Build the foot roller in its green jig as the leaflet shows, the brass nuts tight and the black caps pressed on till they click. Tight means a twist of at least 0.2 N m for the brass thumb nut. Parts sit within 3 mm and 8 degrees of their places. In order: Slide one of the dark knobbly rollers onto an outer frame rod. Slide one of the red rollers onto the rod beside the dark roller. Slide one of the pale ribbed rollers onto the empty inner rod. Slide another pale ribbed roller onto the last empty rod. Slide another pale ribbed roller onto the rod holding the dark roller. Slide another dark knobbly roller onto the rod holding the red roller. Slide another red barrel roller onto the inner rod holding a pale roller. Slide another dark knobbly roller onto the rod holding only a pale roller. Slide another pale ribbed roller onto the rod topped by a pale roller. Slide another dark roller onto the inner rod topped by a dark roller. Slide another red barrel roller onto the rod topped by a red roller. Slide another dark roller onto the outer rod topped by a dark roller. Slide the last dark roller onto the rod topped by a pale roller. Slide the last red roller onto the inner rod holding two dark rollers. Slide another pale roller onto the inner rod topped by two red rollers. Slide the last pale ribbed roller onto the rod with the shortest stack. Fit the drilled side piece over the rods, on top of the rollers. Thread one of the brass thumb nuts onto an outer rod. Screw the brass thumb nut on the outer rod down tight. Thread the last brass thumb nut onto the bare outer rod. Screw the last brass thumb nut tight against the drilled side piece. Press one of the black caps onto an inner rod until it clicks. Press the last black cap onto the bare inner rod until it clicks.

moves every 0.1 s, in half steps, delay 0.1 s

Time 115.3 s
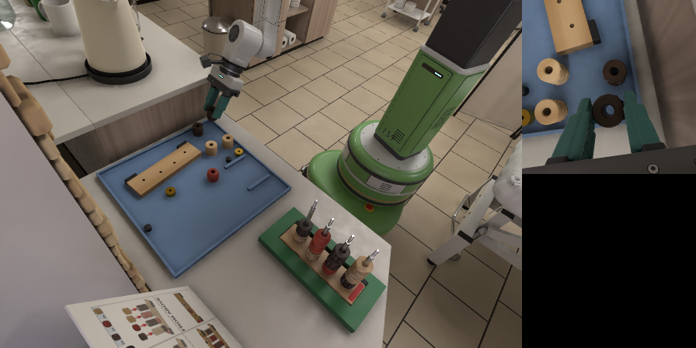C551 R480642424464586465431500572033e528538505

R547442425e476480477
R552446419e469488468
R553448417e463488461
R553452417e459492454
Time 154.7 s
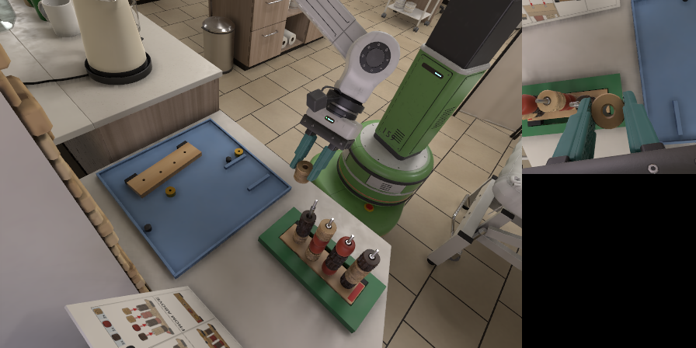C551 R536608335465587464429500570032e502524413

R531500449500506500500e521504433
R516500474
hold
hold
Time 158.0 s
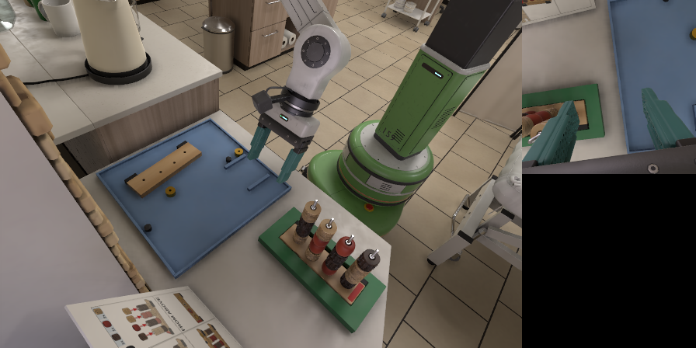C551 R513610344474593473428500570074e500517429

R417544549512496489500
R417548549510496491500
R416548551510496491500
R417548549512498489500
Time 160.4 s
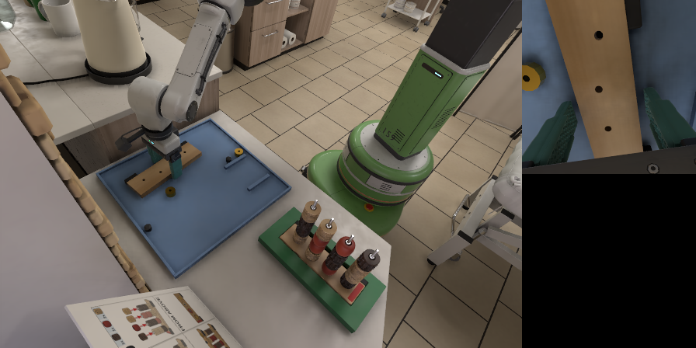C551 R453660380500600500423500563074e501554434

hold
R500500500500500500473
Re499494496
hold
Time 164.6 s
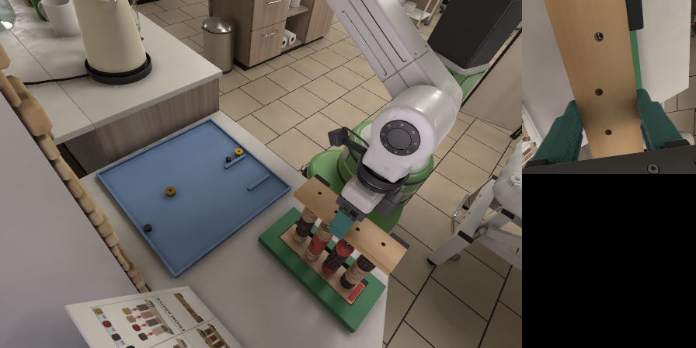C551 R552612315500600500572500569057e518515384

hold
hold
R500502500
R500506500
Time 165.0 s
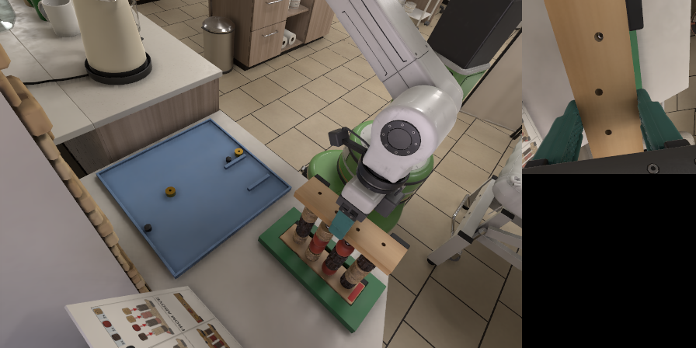C551 R552612315500600500572500570057e518515384

R499508502
R501508503
R502510501
R500510500e505502493
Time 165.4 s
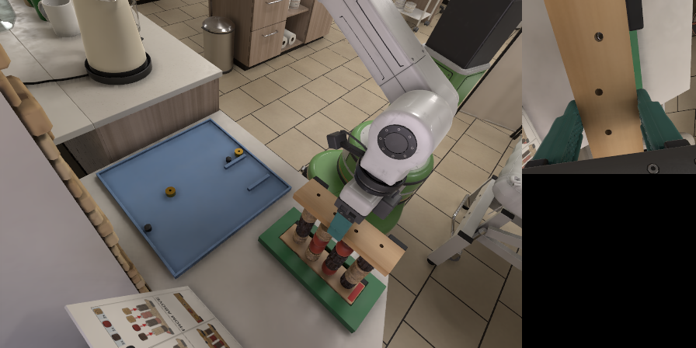C551 R552614315500600500572500570057e518516383

R500510500
R500508500
R500510500
R500508500
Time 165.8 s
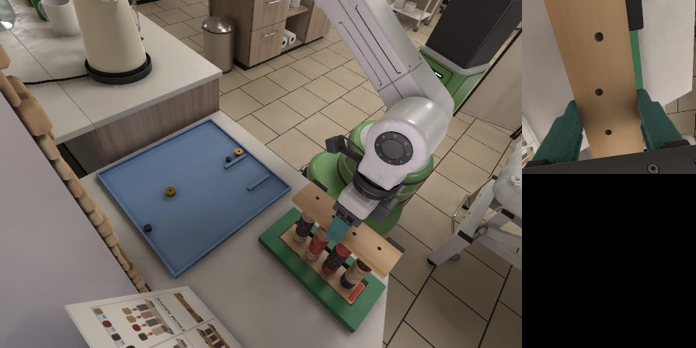C551 R552617315500600500572500570057e518517383

R500508500
R500508500
R502510501
R502510501
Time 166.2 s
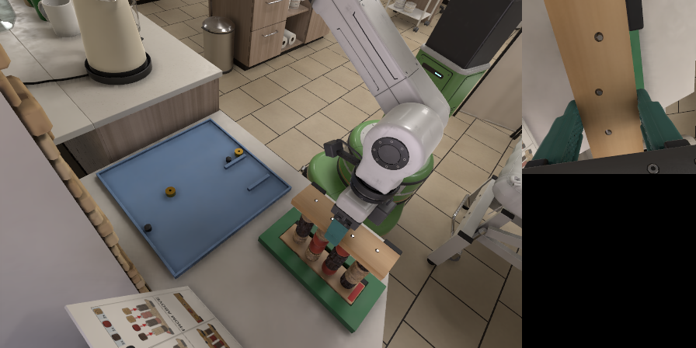C551 R552619315500600500572500570057e518519382

R500510500
R498508499
R500506500
hold
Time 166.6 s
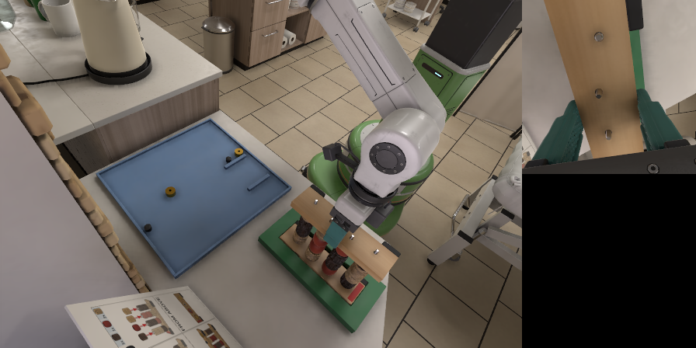C551 R552621315500600500572500570057e518520382

hold
R500498500
hold
hold
hold
R500500500500500500511
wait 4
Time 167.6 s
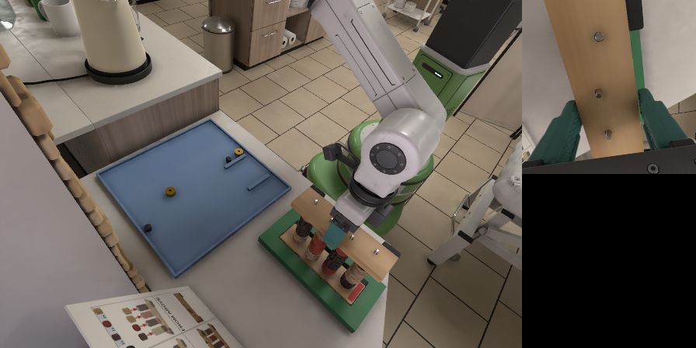C551 R552621315500600500572500570067e518520382

hold
R500492500
R499472502
R494458504500500500471
R487458508500494500500
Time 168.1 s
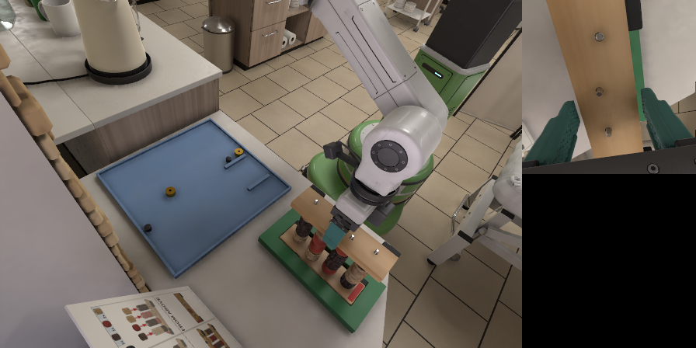C551 R552617315500600500572500570068e517517383

R469468517500486500500e488472528
R441482528500478500500e477482543
R418498539502472501500e468494555
R406508545500470500500e466500560
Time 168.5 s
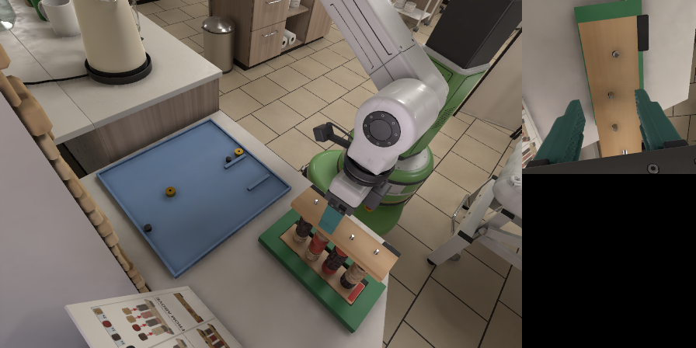C551 R545612318500600500565500576052e515514389

R408512546500470500500
R418516541500474500500
R431520533500474500500
R439520529500468500500
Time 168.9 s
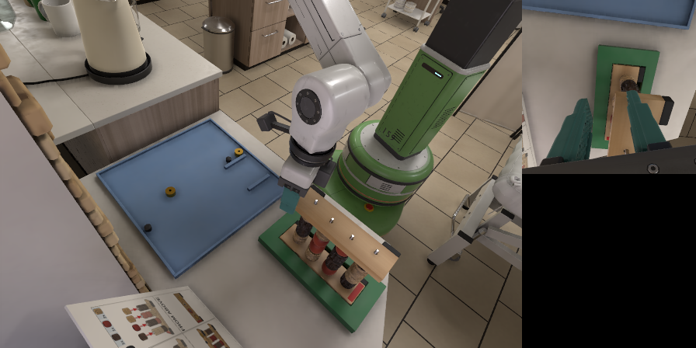C551 R526614328500600500548500588039e508515401

R439522529500464500500e486514529
R431530533500462500500e486514533
R424536537499462502500
R418542541499462502500
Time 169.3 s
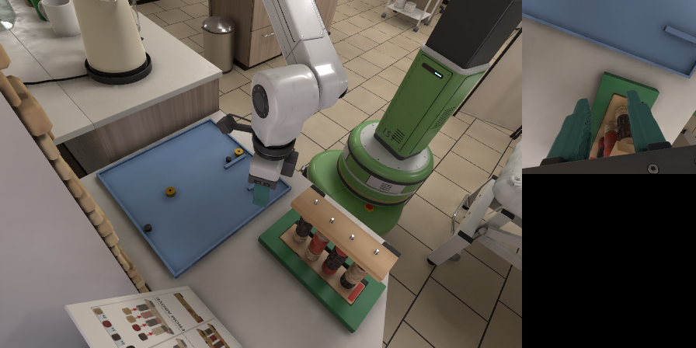C551 R510621335500600500521500598039e503520411

R415544542500462500500
R413546542500462500500e489532532
R413544542500462500500
R413544542500462500500
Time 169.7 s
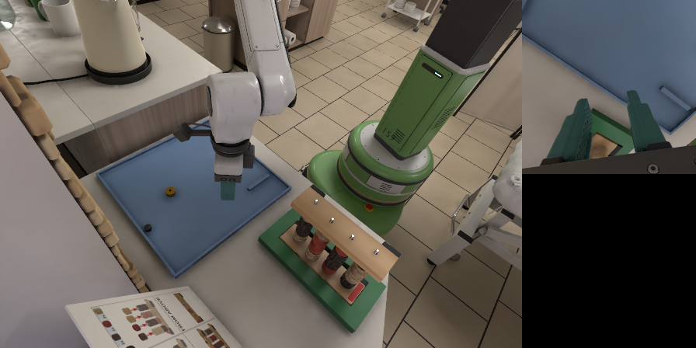C551 R495629343500600500496500600039e501526416

R413546544500462500500
R413546544499462502500
R416542540499462502500e499540510
R421540538499464502500e501538504
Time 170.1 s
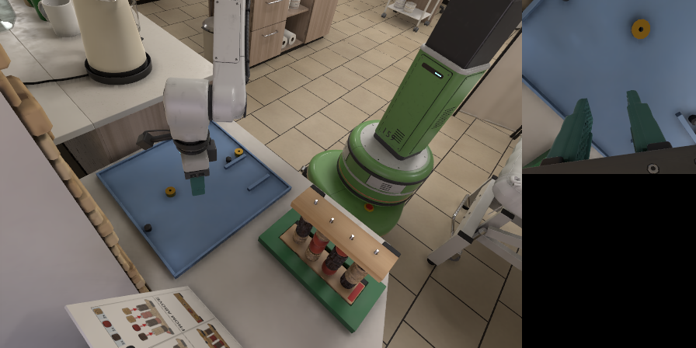C551 R476639352501600500469500595039e500536422

R434534530499470502500e502538501
R452528523500476500500e504534501
R468524514500482500500e505524493
R480532510e506528494
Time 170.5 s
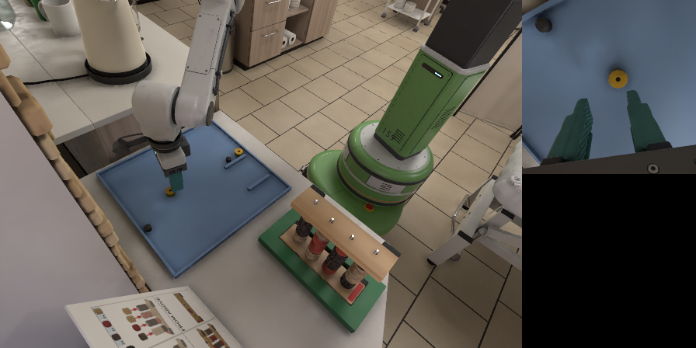C551 R462646359501600500449501586039e500544422

R487532506e506524489
Re503518497
R500504500
R500500500499500502500
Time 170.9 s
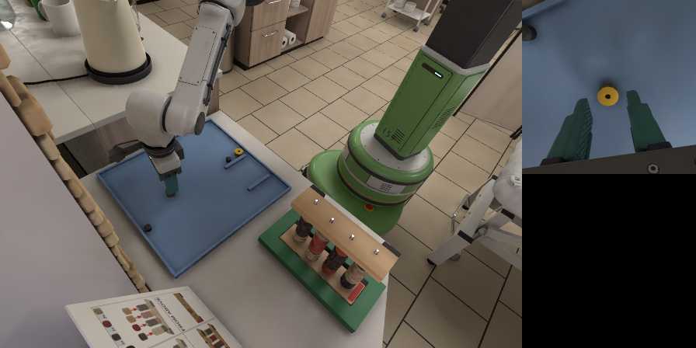C551 R459652360501600500445501584039e501549420

hold
hold
R502516501
R502532501
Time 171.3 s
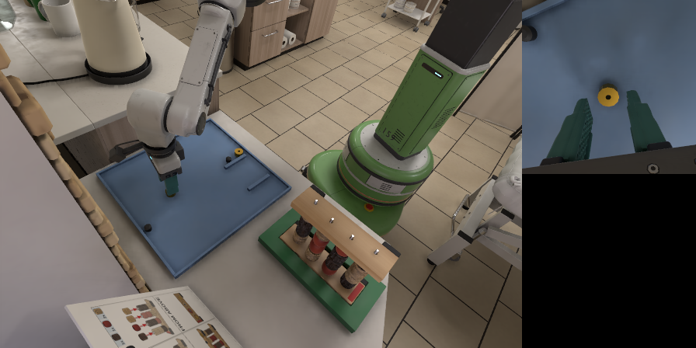C551 R459652360500600500445500584039e501549421

R503538499
R501532498e507520481
R501520498e503512484
R500506500
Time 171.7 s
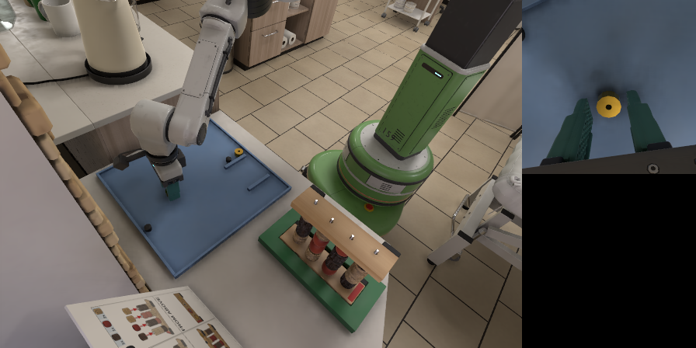C551 R459659360500600500445500584039e502554418

hold
R500498500500500500473
hold
hold
hold
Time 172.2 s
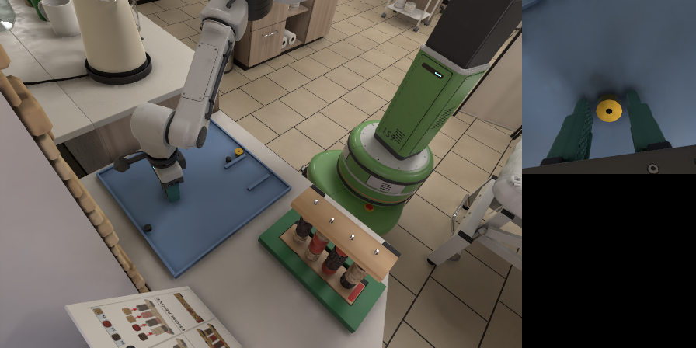C551 R459660360500600500445500584039e503555418

hold
hold
hold
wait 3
R500476500
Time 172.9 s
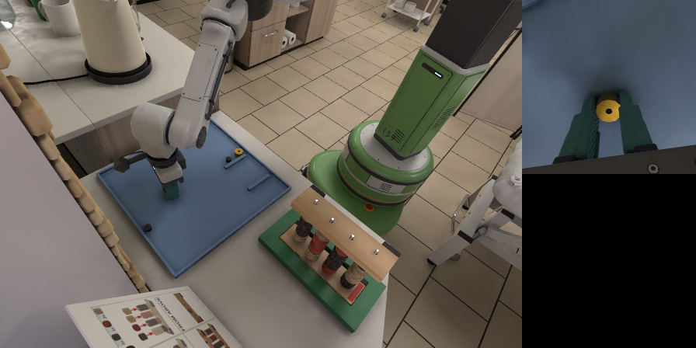C551 R459660360500600500445500584025e503555418

R502450501500496500500
R507426498500490500500
R516420491500482500500e487438519
R526432486500476500500e490444509
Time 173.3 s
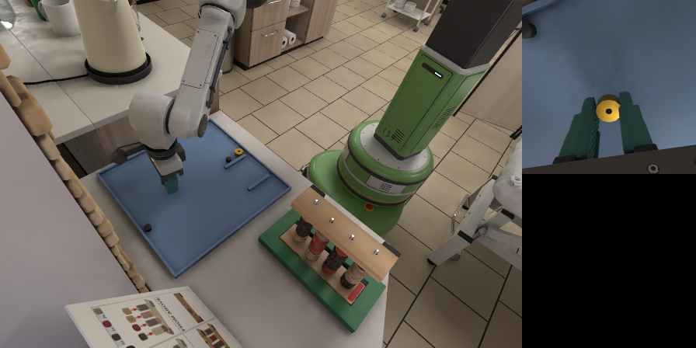C551 R460651360500600500442500582025e501548422

R538448482501474498500e495456502
R554452472501472498500
R568444463500470500500
R578440458500468500500
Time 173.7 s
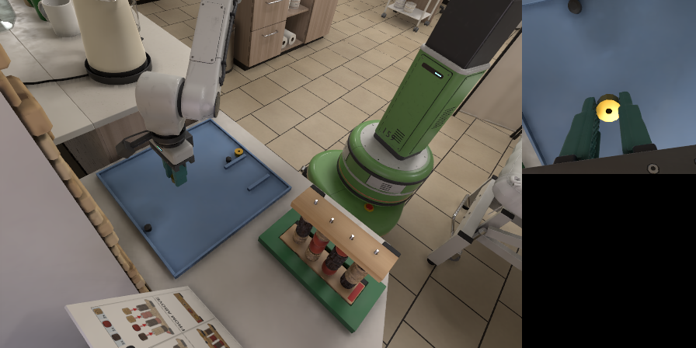C551 R468639355500600500428500570024e499537423

R581436456501466498500e505446487
R583436457501466498500e507448481
R584436455500466500500e508454477
R585440458500464500500e509458474
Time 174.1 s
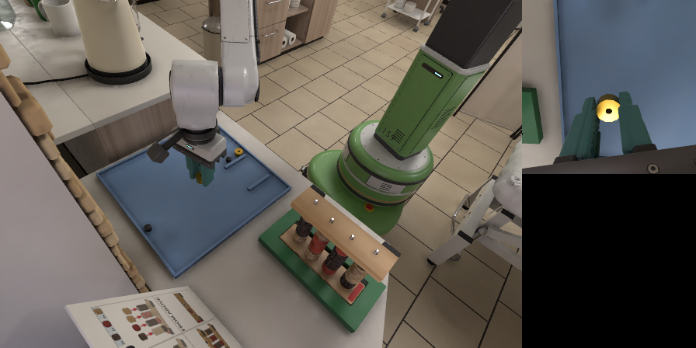C551 R484625346500600500413500550024e500527421

R585442456501464498500e512462466
R589448453501464498500e513470462
R591454451500464500500e516472461
R591460451500464500500e518476453
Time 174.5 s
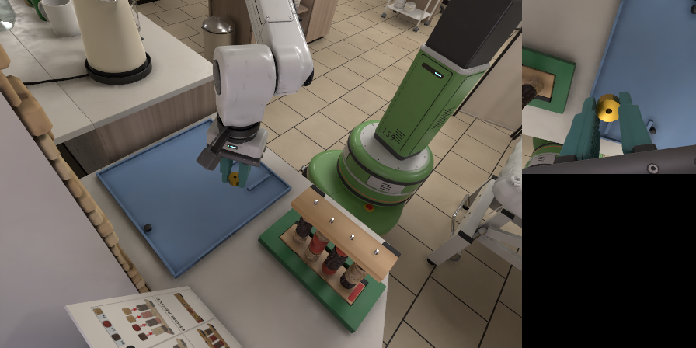C551 R503614337500600500403500526024e503518415

R594466450500464500500e520482448
R596474449501466498500e522490444
R599482448501466498500e526496439
R599488448500466500500e530502434
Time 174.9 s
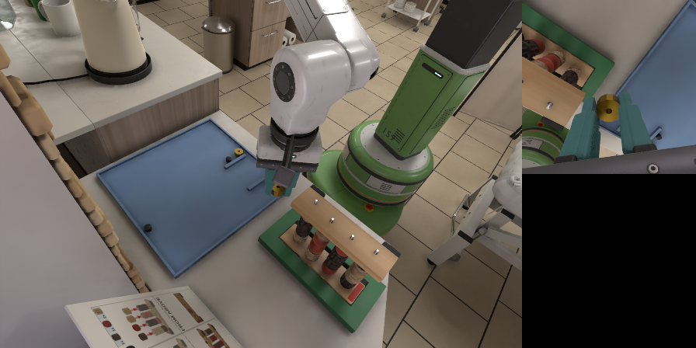C551 R522606326500600500400500500024e507514404

R599492448500466500500e532506433
R599498448500466500500e535512430
R599502448498466499500e540514429
R596502449498468499500e543514432
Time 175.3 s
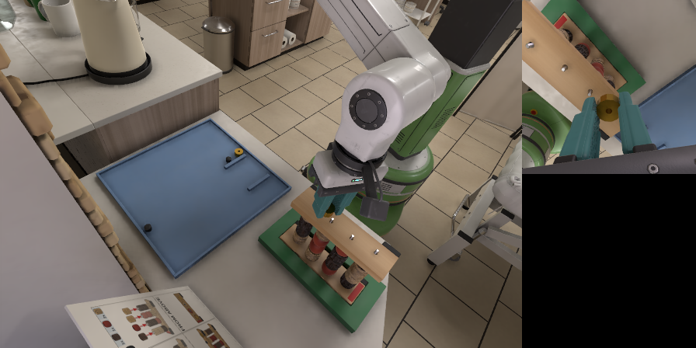C551 R543605315500600501403500475024e514516389

R591500451500470500500e546514436
R573500462500476500500e539514448
R552500474498482499500e530508464
R525498488498490499500
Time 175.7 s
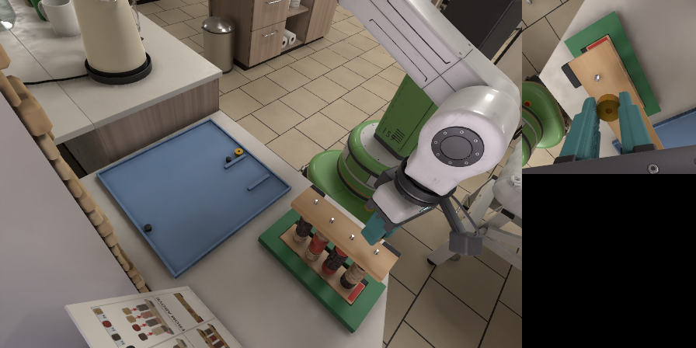C551 R562605305500600500411500454024e523518376

hold
R500498500
hold
hold
R500518500
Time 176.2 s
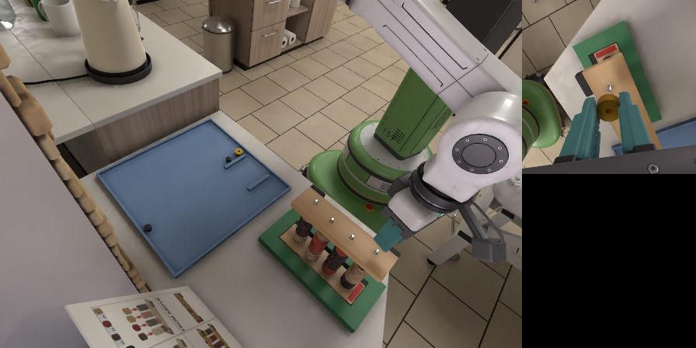C551 R566605303500600500413500450024e525519374

R500534500
R499536502
R501528503500500500500
R501522503
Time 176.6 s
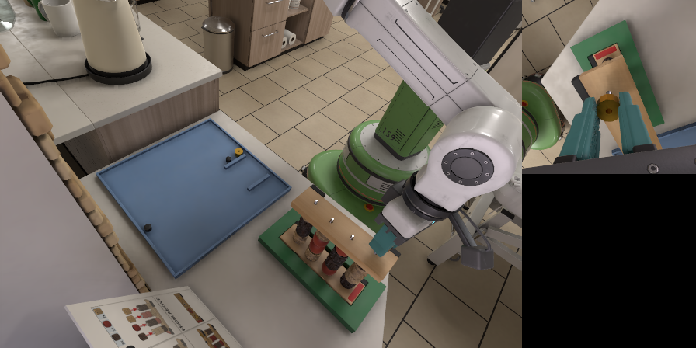C551 R565611303500600500413500450024e525522373

R500520500
R500516500
R500514500e504504495
R500508500
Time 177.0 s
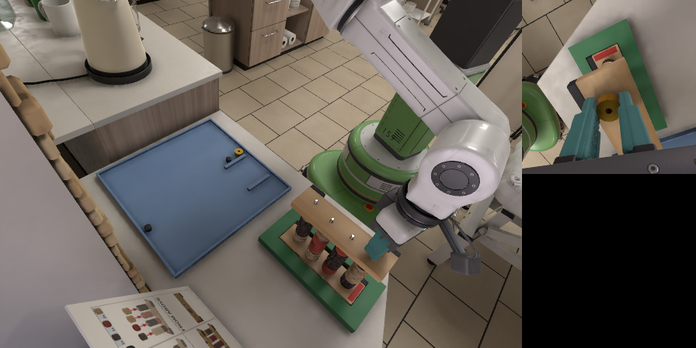C551 R565615303500600500413500450024e525526373

hold
hold
R500506500500544500500
R500504500500588500500e503496497
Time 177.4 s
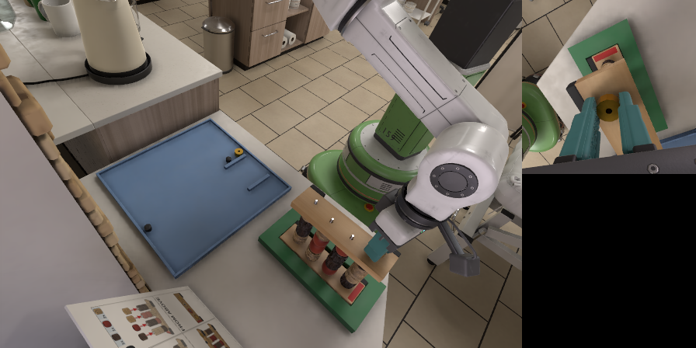C551 R565616303500600500413500450024e525525373

R500504500500606500500
R500504500500608500500e503496497
R500504500500608500500
R499504502500608500500e503496497
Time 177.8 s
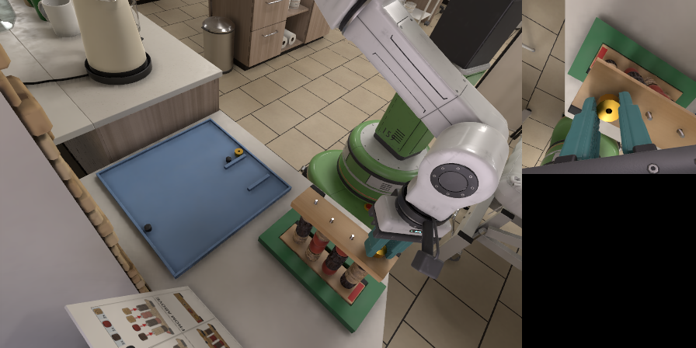C551 R566616303500600500401500517024e525524372

R499504502500610500500e503494499
R500504500500610500500e506492496
R500504500500610500500
R498504499500608500500e503494499
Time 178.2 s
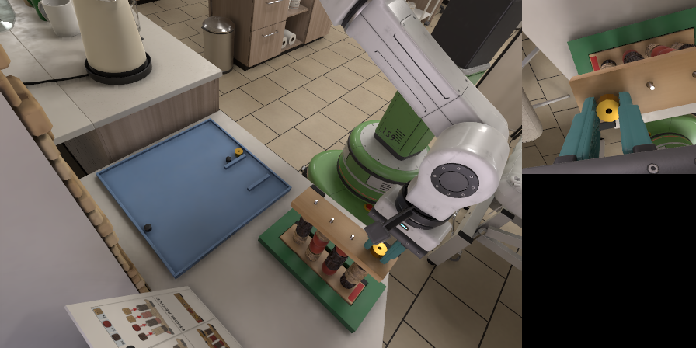C551 R566616303500600500451500587024e526523372

R497504501500608500500
R497504501500610500500e503494499
R497504501500610500500e505488498
R499502502500608500500
